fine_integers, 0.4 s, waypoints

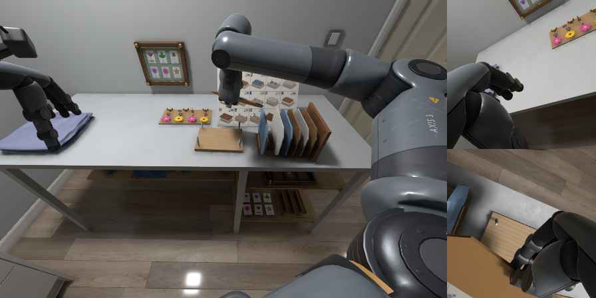R 639 -284 267, 67 -45 -59, -40 46 -80, 0, tips 17 40 123, 24 54 125, 6 54 124, -14 42 56. L 497 162 355, 0 0 -100, -100 0 0, 96, tips 17 13 122, 29 -106 123, 6 -107 125, -18 -107 121. Base. Head -22 43. Camera 127 -31 548, 67 -27 -69, -37 -93 0
63866,-28423,26750,-9716,22329,-10370,0,1659,3957,12325,2410,5396,12484,560,5404,12409,-1352,4234,5632,49706,16203,35546,22213,-22212,-5,9600,1686,1265,12195,2906,-10599,12348,560,-10691,12459,-1799,-10701,12100,0,0,0,-3816,7571

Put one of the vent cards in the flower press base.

64656,-23550,18965,-12069,19554,-11507,0,2062,6621,11075,2310,3801,11784,560,4289,11877,-1347,4284,5639,49720,16196,35537,22212,-22209,2,9600,1685,1263,12196,2906,-10598,12349,560,-10690,12459,-1799,-10702,12099,-3,0,2,-3816,7571
